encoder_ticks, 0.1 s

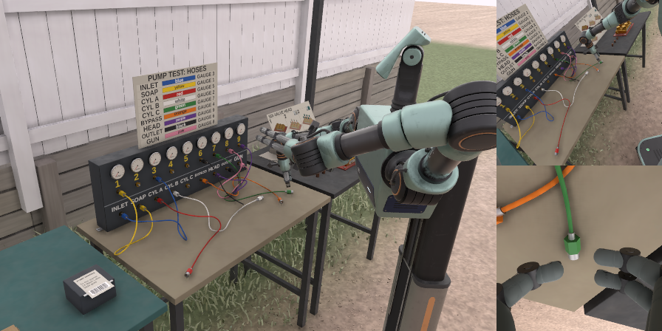R joints -7 63 62 59 -82 67, 282 -698 53, -23 -7 -97, -2 -100 7, 28, tips 0 -24 129, 12 21 131, -12 22 130. L joints 2 137 135 37 50 132, 353 98 553, 4 -94 -34, -91 11 -40, 126, tips 0 102 126, 12 -103 129, -12 -103 129. Torso joints 828. Base. Camera 473 1138 981, 0 -91 -42, -100 -2 3
1973,2766,2748,2724,1113,2810,28,0,-24,129,12,21,131,-12,22,130,2068,3607,3581,2463,2615,3554,126,0,102,126,12,-103,129,-12,-103,129,828,0,0,2048

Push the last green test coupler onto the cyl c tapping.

1966,2748,2733,2721,1146,2794,29,0,-24,129,12,22,131,-12,23,130,2067,3608,3581,2464,2615,3554,126,0,102,125,12,-103,128,-12,-103,128,828,0,0,2048
